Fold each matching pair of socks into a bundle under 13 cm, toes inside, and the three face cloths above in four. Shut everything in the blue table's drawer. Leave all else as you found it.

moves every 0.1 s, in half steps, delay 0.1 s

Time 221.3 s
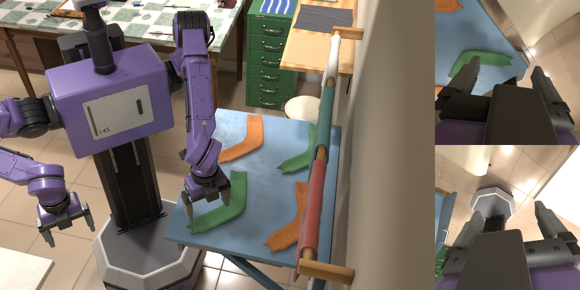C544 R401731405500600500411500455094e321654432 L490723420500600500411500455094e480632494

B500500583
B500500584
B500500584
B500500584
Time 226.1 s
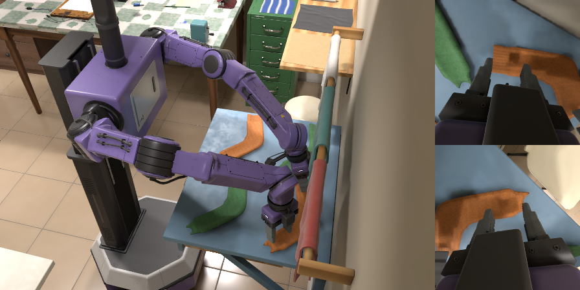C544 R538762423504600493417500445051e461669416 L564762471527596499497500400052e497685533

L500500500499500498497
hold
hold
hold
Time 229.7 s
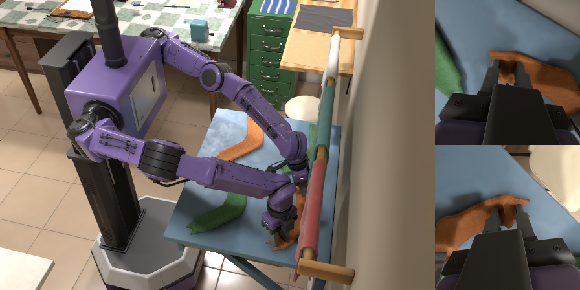C544 R538770423505600493417501445030e463673417 L565769470528596499497500400030e495696530

hold
R500502500501500502494 L500502500500500500494
hold
hold
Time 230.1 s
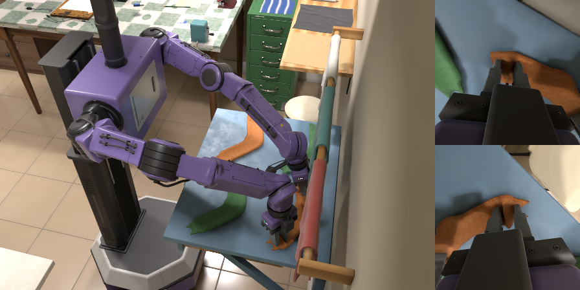C544 R538770423505600493417500445024e463673417 L565769470528596499497500400025e495696530

hold
R500502500498500501493 L500502500500500500493
hold
hold
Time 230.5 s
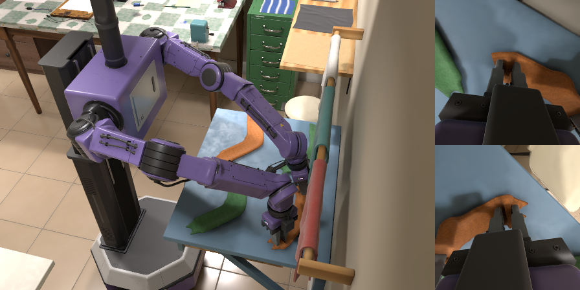C544 R538770423505600493417500445018e464673417 L565769470528596499497500400018e495696531

hold
R501502498500500500494 L502502499501500502494
hold
hold
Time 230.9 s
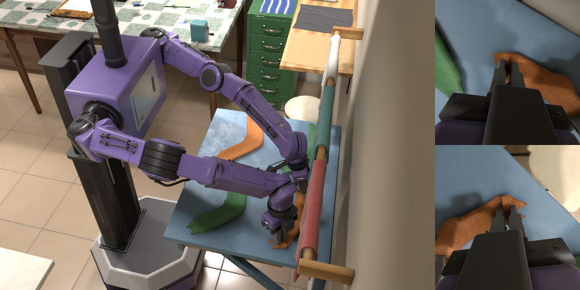C544 R538770423505600493417500444012e464673417 L565769470527596499497500400012e495696530

hold
hold
R500502500500502500496 L500502500499500498496
hold
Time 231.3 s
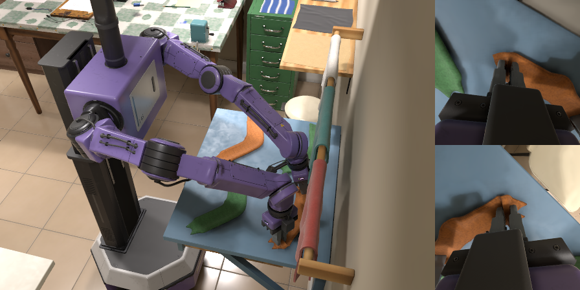C544 R538770423505600493417500445006e464673417 L565769470527596499497500400006e494698530

L501502502500500500500
hold
R499500498500500500495 L501502502500500500495
hold
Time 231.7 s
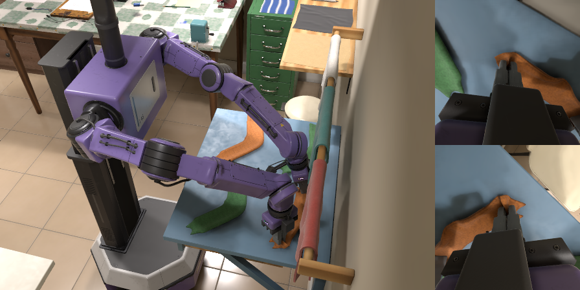C544 R538770423505600493416500445003e464673417 L565769470527596499497500400003e495696530

hold
hold
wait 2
R501492504 L499492498
R502482506 L495484495
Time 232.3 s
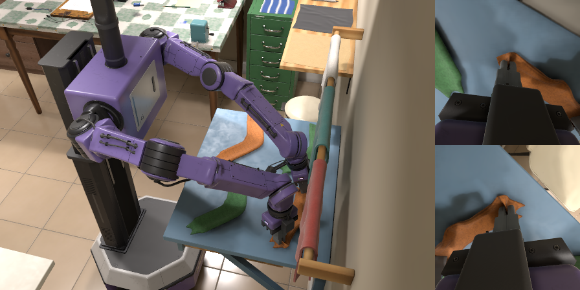C544 R538770423505600493416500445003e464673417 L565769470528596499497500400003e495695531

R501472510 L492474494
R499466513 L490468493
R500464515e494484500 L490464493
R502462516 L488464493
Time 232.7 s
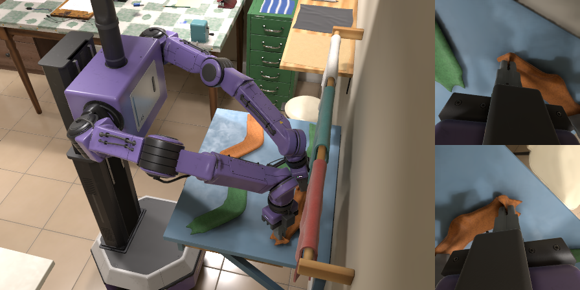C544 R538765425505600493416500445003e463671418 L564765469528596499497500400003e496691531

R502466516 L488466495
R501466518 L487468499e507464510
R496468524 L485470506e512460520
R494470529 L483470515501500502500
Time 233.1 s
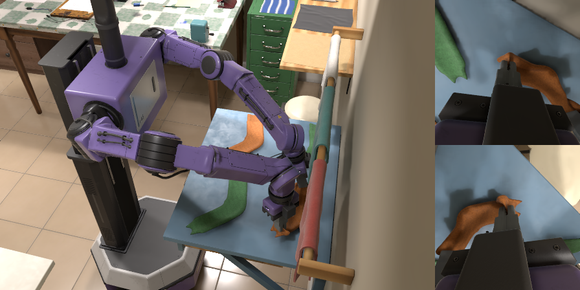C544 R539759428505600493416500445003e462667418 L562759468528596499497500400003e496685532

R487470535 L482470524
R483472542 L479470535
R476472548 L476472546499500502500
R473472553 L474472555499500504500
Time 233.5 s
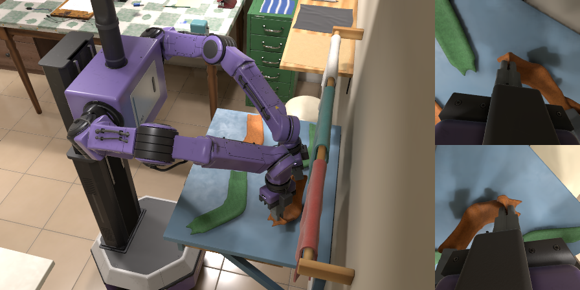C544 R536753434505600493416500445003e461663420 L558754473528596499497500400003e497674537

R471476558e488470510 L473474559
R469478561e491472511 L474478563502500506500
R469484561e494474514 L474484563
R472490562e497476518 L476490563501500504500
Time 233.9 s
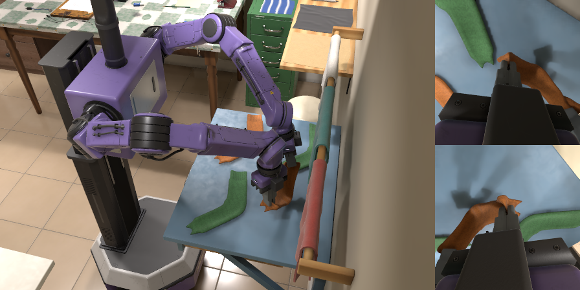C544 R531749445505600492416500445003e459657422 L554749483526597499497500400003e498661546

R475496565e502480522 L477496565501500504500
R478498569e506482527 L477498567
R477498575e509484533 L479500572501500504500
R477500581e511484539 L478500579501500504500
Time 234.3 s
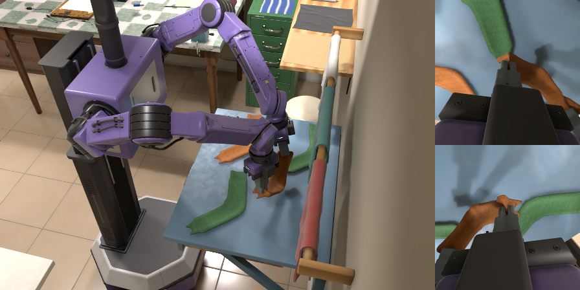C544 R527748456505600493416500445003e459653426 L549748495524597499497500400003e497652554

R477500588e512484544 L478500585501500504500
R478500591e514486548 L477500589501500504500
R476500594500502500500e515488552 L478502591501502504500
R477502596e516490556 L479502595502502506500
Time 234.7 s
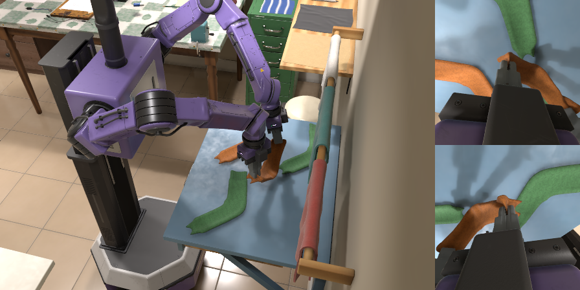C544 R522748472505600492416500445003e461650433 L545748510522598499497500400003e495646565

R479502597e516492558 L479502595
R479502595502502499500e515494560 L481502595501502504500
R480500593e512496559 L480502591501502504500
R479500589e510498557 L481502586501502504500
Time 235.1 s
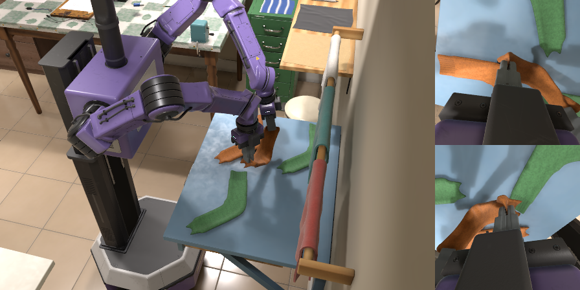C544 R518749489504600492415500447003e464649444 L542749527520598499495500400003e493641578

R482500584e509502556 L481502582501500504500e479486558
R480502578500502500500e509502554 L482502578501500504500
R482502569e507504548 L484502569501500504500
R484504561 L483502559501502504500
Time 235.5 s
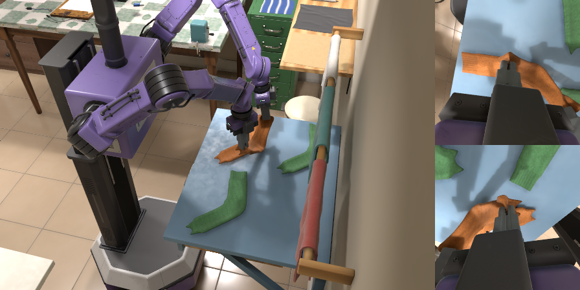C544 R515749504504600492415500447003e466648454 L539749542518598499494500400003e489639589

R484504548 L484502548
R486504537 L486504537501500504500
R487508527 L487508527
R487514520 L486516518501500504500
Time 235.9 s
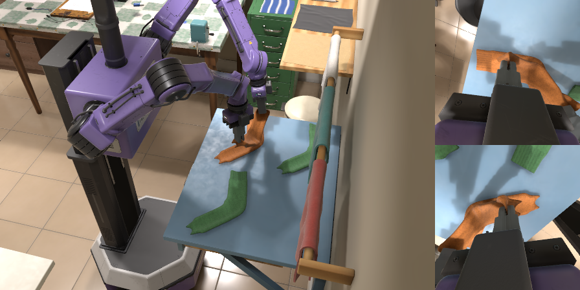C544 R512750513505600492415500448003e466649461 L536750550516599499494500400003e486638597

R489524513 L489524513
R489532511 L489532511
R490532509 L491532511501500502500
R494528508 L492528508
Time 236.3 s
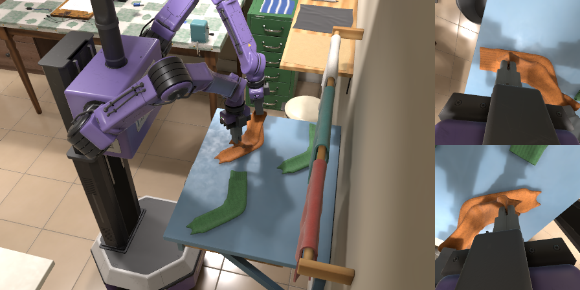C544 R510754516504600492415500448003e467650465 L534754553514599499494500400003e487639598

R497516505
R499508502 L499508502
Re503502495
hold
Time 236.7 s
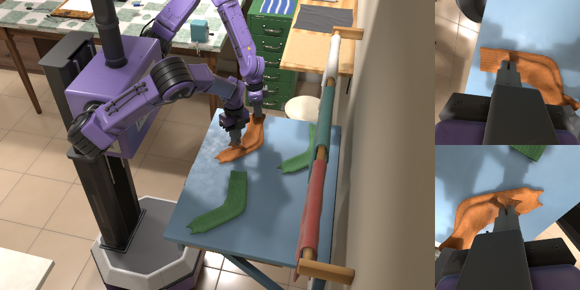C544 R510757516505600492415500448003e468651467 L533757554514599499494500400003e488640597

hold
hold
R498506501 L498506501
R496514501 L496514501
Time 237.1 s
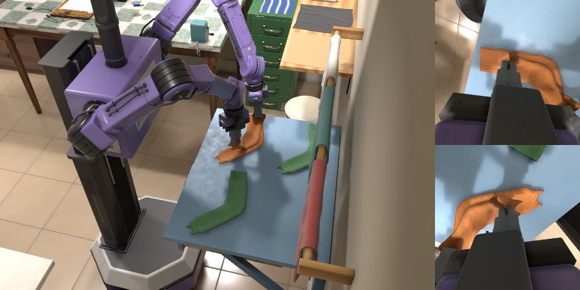C544 R510757516504600493415500448003e468652466 L533757554514599499494500400003e489640596

R496524501 L496522501e512512497
R496526501502500499500 L496526501501500502500e513514496
R496528501 L494528502e515514494
R494530502502500501500 L494528502
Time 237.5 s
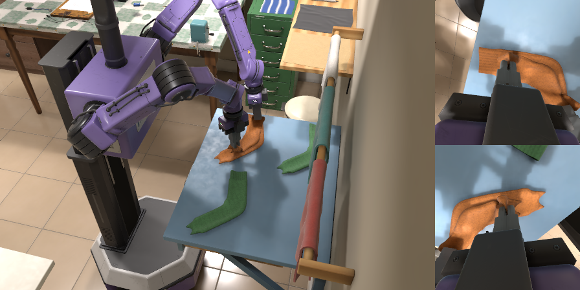C544 R509761517505600493415500448003e469653467 L532761554513599499494500400003e490642596

R494530502 L494528502
R494528502 L496526501
R496522501 L496522501
R496518501 L496518501499500502500
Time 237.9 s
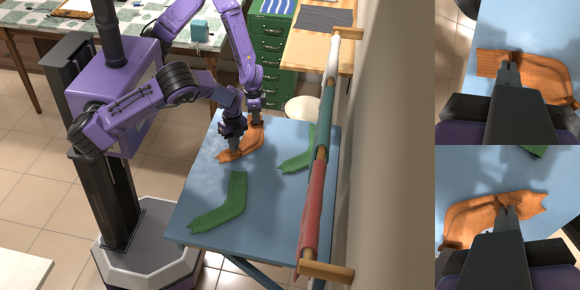C544 R508766517504600494415500448003e470656468 L532766554513599499494500400003e493643593

L498512501
R498506501
hold
L498500501
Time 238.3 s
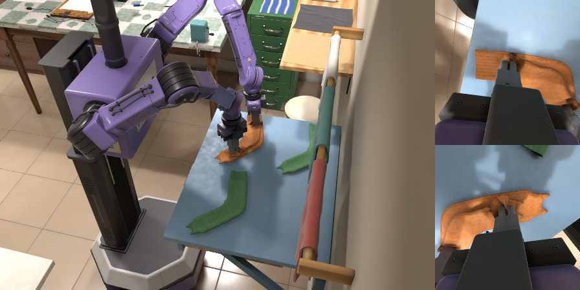C544 R508768517504600494415500448003e471657469 L531768554512599499494500400003e494645592

hold
R500500500500500500510 L499500502500500500510
R498500499500500500506 L499500504500500500506
R495500495500500500503 L500500508500500500503
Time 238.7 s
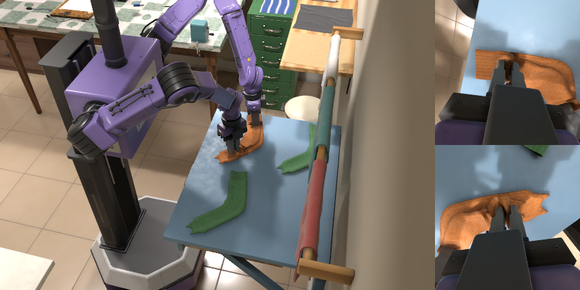C544 R508768517504600494415500448013e471657469 L531768555512599499494500400012e494645592

R492500494 L501500510
R490500494500500500508 L501500510500500500508
R490500494 L501500510
R490500494500500500509e501498489 L501500510500500500509
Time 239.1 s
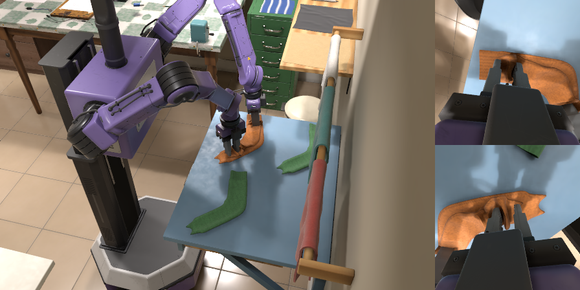C544 R506768516504600494415500448024e470656469 L531768556512599499494500400025e494645594

R492500494e501498489 L501500510
R490500494500500500508e500496492 L501500510502500499508
R490500494e497494497 L501500510
R490500494500500500508e497494497 L501500510500500500508
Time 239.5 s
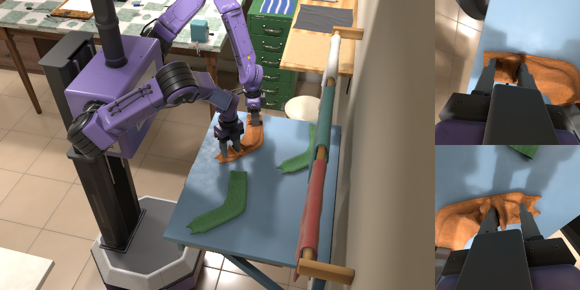C544 R505768515504600494415500448041e470655467 L531768558512599499494500400042e494645595

R490500494e497494497 L501500510
R490498494e495494497 L501498510
R493486496 L500486508
R497470497 L499472504
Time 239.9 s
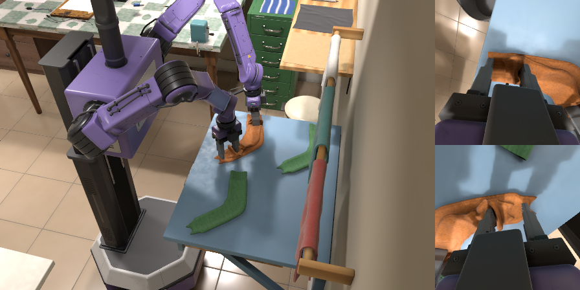C544 R503768514504600494415500448049e470654467 L532768560512599499494500400050e493645596

R499460498 L498462501
R500460500 L498460499
R500472500 L499472498
hold
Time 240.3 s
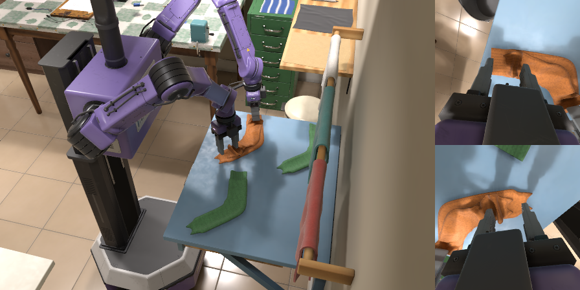C544 R503762514504600494415500448049e467651465 L531762560512599499494500400050e489642599

hold
hold
hold
R503502503502500501494 L496502495501500502494
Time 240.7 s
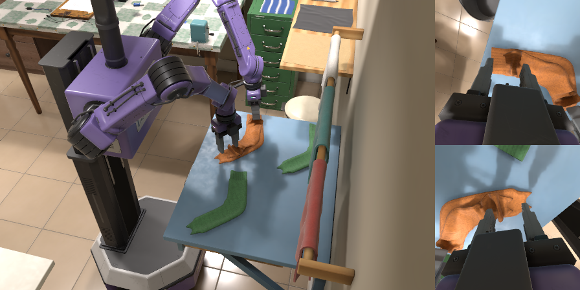C544 R503761514504600494415500448049e467650465 L532761560512599499494500400050e488642600

R506504507505500503486 L495504489502500506487
R509506510505500503500 L491506484501500510500
R511506509505500505494 L491506482501500512493e518518503
R509508510505500503500 L491508484501500510500
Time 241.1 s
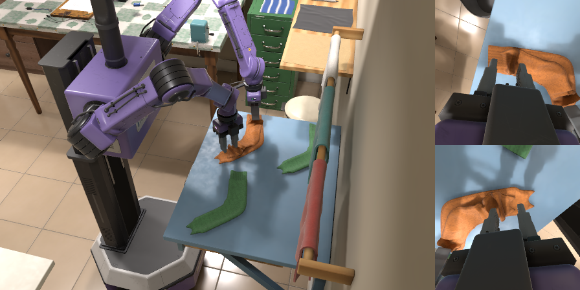C544 R504762515502600496415500448029e468651464 L530762558508600500494500400030e490643599

R508508508505500503497 L494510487500500508496
R505514505 L495514489
R503520503502500499497 L498520492501500502496
R502526501 L498526494500500500500
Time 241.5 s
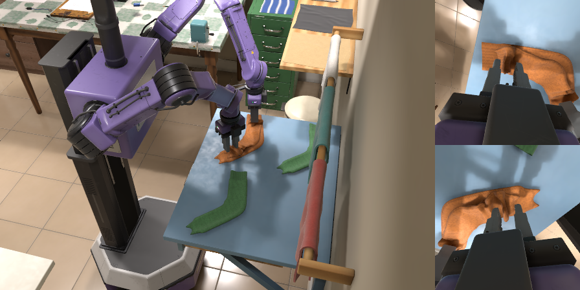C544 R505763516501600498415500448023e470654463 L529764556503600500494500400022e493645599

R500530500e510518506 L499530496
R500530500e511520503 L499528496
R500526500 L499524496
L499514498500500500497
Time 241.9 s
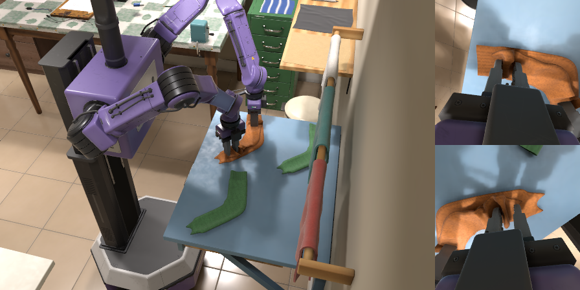C544 R505769517501600499415500448023e471657465 L529769555503600500494500400022e495647596

R500506500500500500497
hold
hold
L500504500
hold
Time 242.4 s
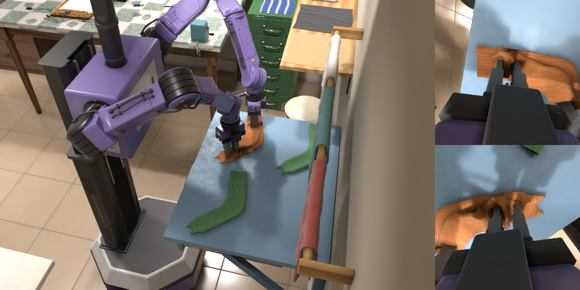C544 R505770517501600499415500448021e472658465 L529770555503600500494500400019e496648595

hold
R498502499500500500507 L501504504500500500507
R497502497500500500512 L500504506500500500512
R495502495 L500504508
R495502495498500501505 L500504508500500500506
R495502495 L501504510
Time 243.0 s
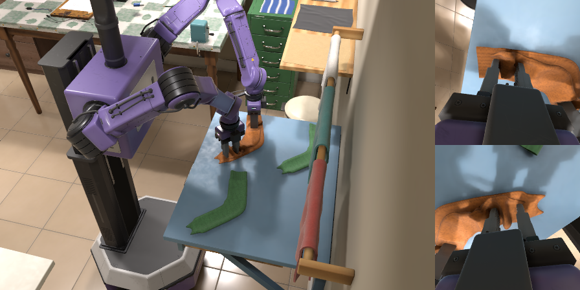C544 R505770516502600499415501448033e472658465 L529770555504600500494500400031e496648596

R495502495501500502505 L501504510500500500506
R495502495 L501504510
R495502495500500500505 L500504508500500500506
R493502496 L500504508
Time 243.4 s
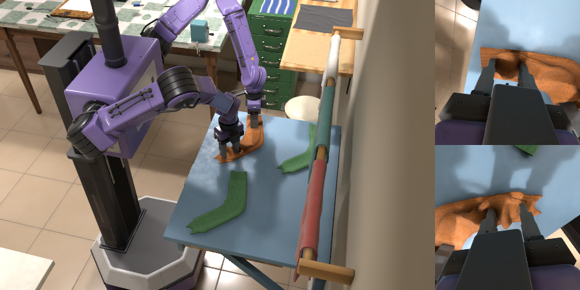C544 R504770516501600499415500448042e471657464 L529770557504600499494499400042e496648597

R493502496498500501506 L500504508501500502505
R493502496 L499504511
R495502495501500502505 L501504510502500501506
R495502495 L501504510502500499500
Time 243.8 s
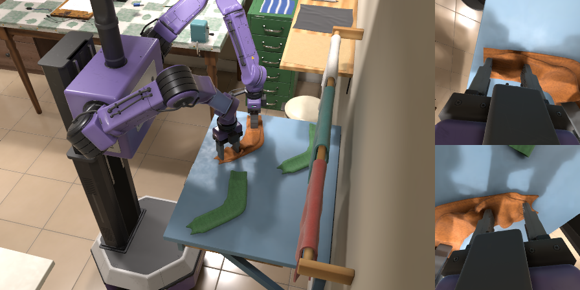C544 R503770515501600499415500448053e471656465 L529770558503600499494499400053e495648598

R495500495 L500500508
R495486497 L500488506
R498472499 L500472506
R500460500 L499460502e479484521
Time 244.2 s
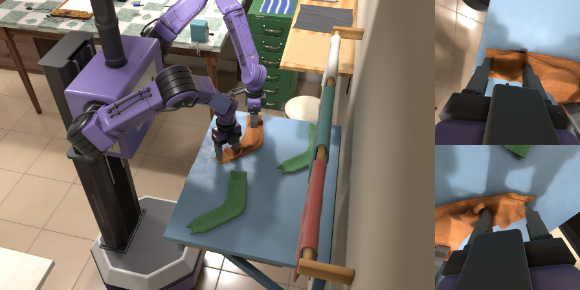C544 R502769514501600499415500448058e470655464 L530769559503600499494500400059e495648599

R500458500 L498458501
R500470500 L499470498
R500486500 L500486500
R500496500
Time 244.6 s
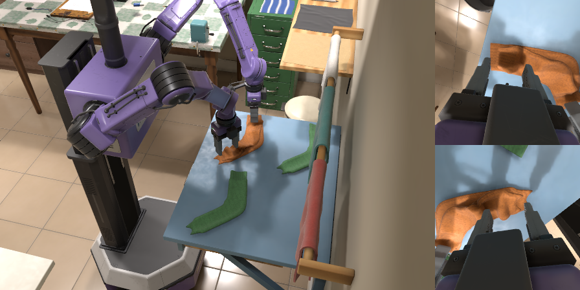C544 R502762514501600499415500448058e468651462 L529762560504600500494500400059e491645602

hold
hold
R495504497 L502494514
R490510494501500498503e500502492 L508488529500500500496
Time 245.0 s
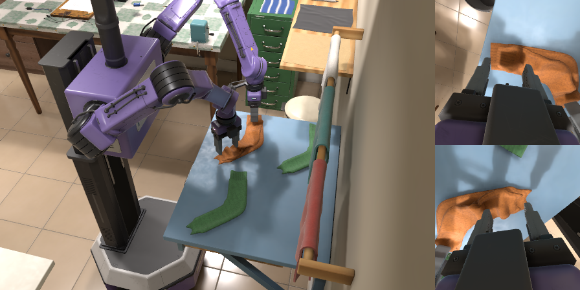C544 R502762514501600499415500448058e468651462 L530762560503600500494500400059e491645602

R485516490503498497500e499500490 L512482542
R481520491505498496500e499498490 L512480551
R485520490 L513478554
R488520493 L514478556500500500496
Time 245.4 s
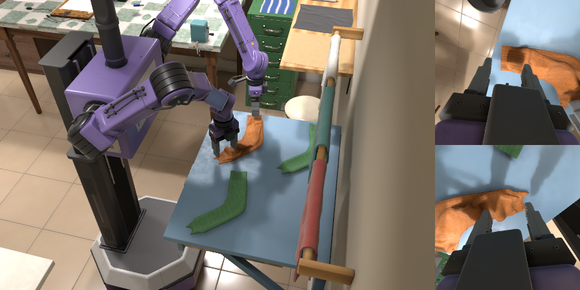C544 R500764513502600501415502447061e468651460 L531759566503600500494500400055e487645608

R493520496502498499500 L513478554
R498522499 L515478552e472506539
R500520500 L513482546e476506532
R499518498 L510484537e482506524
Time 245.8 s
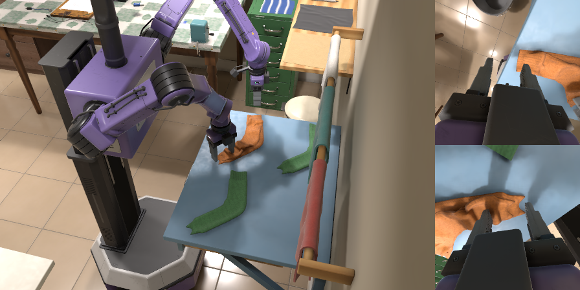C544 R498768512503600502416503446061e468652461 L534755576504600499493499400051e482645616

L504490522e489502513
hold
hold
hold
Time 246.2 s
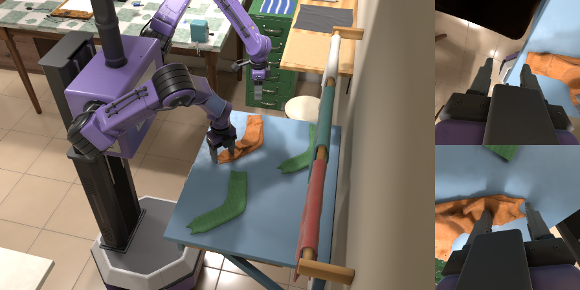C544 R498770512503600502416504446061e469653461 L535753581503600499494499400051e479646620

R502502501498500501493 L502500499
R505502503498500501486
R507502504
R507502504499500502494
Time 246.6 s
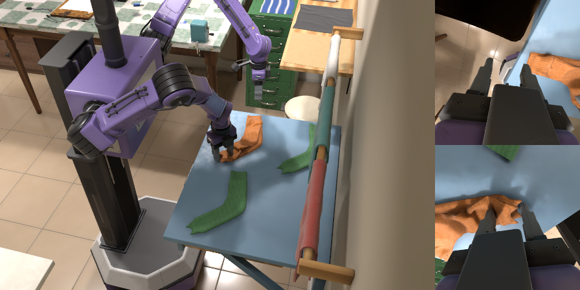C544 R498770512503600502416504446047e469653462 L535753581503600500494500400051e480646619

R507502504
R507502504499500502492
R508502506
R505502505499500502493
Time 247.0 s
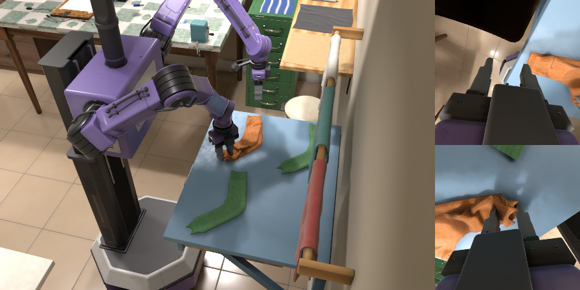C544 R500770513502600501416503446033e470654462 L535753581503600500494500400051e480646619

R507504504
R507504504501500502494
R508504506
R507502504498500501493
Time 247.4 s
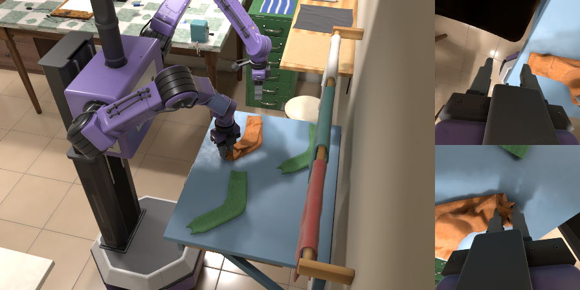C544 R501770514501600501416502446019e470655462 L535753581504600500494500400051e480646619

R507502504498500501500
R507502504498500501496
R507504504
R507502504501500502495
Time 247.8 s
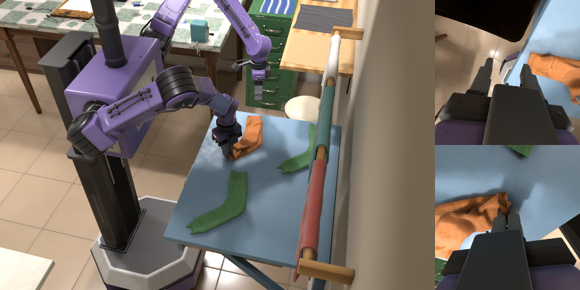C544 R502770515501600500416501446008e471656463 L535753581504600500494500400051e480646619

R508502506
R508502506499500502500
hold
hold
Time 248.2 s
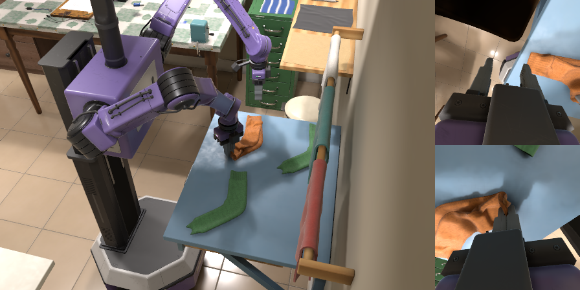C544 R504770516500600500416501446005e471657464 L535753581504600500494500400051e480646619

hold
hold
R502492501
R505482505
R508470508e495492491
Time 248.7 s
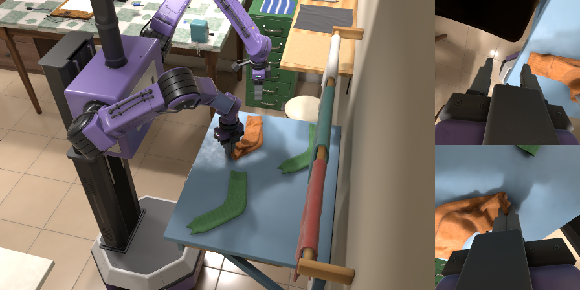C544 R504769516500600500416500446005e472657464 L535753581504600500494500400051e480646619

R508464508
R511462509
R513464509
R514468513500498500500
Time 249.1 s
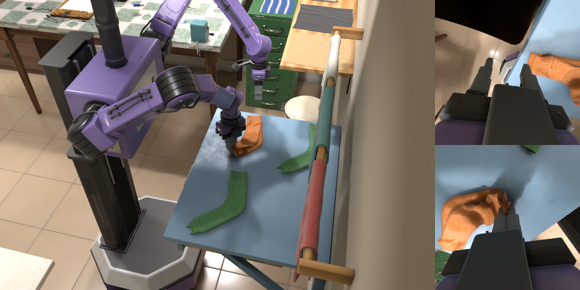C544 R506764517500600500416500446005e471655463 L535753581503600500494500400051e480646619

R517472516500496500500
R520474519500492500500
R523476523500488500500
R525480524500488500500
